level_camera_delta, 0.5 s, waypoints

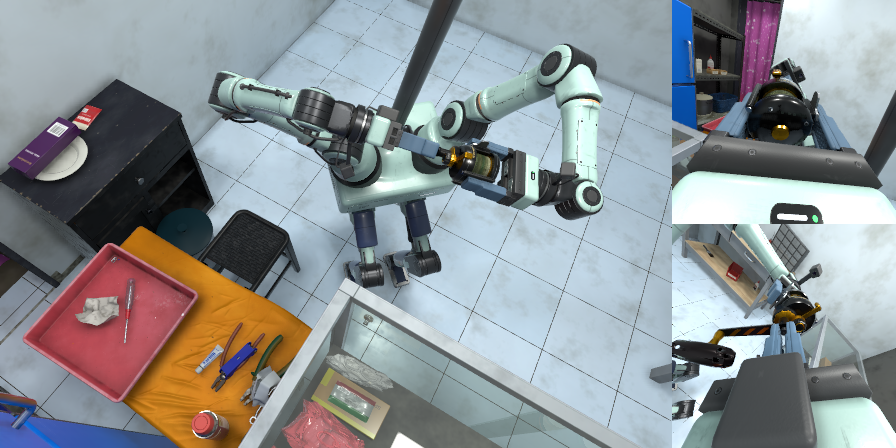R 200 640 507, 96 22 -19, 3 -74 -67, 9. L 278 647 479, -96 -22 19, 21 -4 98, 76. Camera 1158, 4 88 47, 100 -4 0

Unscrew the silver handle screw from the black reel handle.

R497499501444488512491 L499499500500500500461
